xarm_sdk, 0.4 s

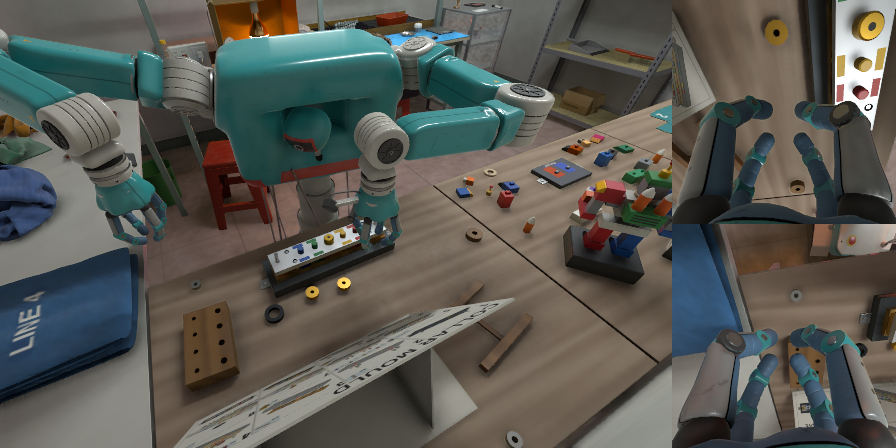R 310 -376 183, -1 0 -100, 68 73 0, 20, tips 0 -17 123, 17 0 123, 0 17 123, -17 0 123. L 401 38 129, -1 0 -100, -71 -71 0, 31, tips 0 22 123, 23 0 123, 0 -22 123, -22 0 123. Base. Camera 806 -143 576, -71 18 -68, 28 96 -3
right.set_servo_cartesian([310.3, -376.2, 183.4, -179.9, -0.3, 137.2])
right.set_gripper_position(137)
right.move_thumb(0.0, -17.0, 123.4)
right.move_index(16.7, 0.0, 123.0)
right.move_middle(0.0, 16.8, 123.3)
right.move_ring(-17.1, 0.0, 122.8)
left.set_servo_cartesian([401.4, 38.0, 129.3, 179.8, 0.3, -44.9])
left.set_gripper_position(206)
left.move_thumb(0.0, 22.1, 123.1)
left.move_index(22.6, 0.0, 122.9)
left.move_middle(0.0, -21.9, 122.9)
left.move_ring(-22.2, 0.0, 123.0)
base.move(0.0, 0.0, 0.0)

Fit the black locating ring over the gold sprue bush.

right.set_servo_cartesian([307.1, -377.4, 184.6, -179.9, -0.3, 137.2])
right.set_gripper_position(138)
right.move_index(17.0, 0.0, 123.0)
right.move_middle(0.0, 16.6, 123.3)
right.move_ring(-17.2, 0.0, 122.8)
left.set_servo_cartesian([398.9, 36.8, 130.4, 179.9, 0.3, -44.9])
left.set_gripper_position(208)
left.move_thumb(0.0, 21.6, 123.0)
left.move_index(22.7, 0.0, 122.9)
left.move_middle(0.0, -21.9, 123.0)
left.move_ring(-21.8, 0.0, 123.1)
base.move(-3.8, 5.9, -7.4)
